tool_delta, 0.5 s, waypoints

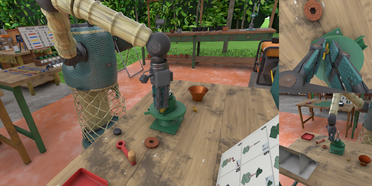R 62 314 572, 2 100 -1, -26 1 97, 13. Base. Camera 453, -3 41 91, 100 8 0

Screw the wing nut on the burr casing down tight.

R496491484525451553500 B500500500
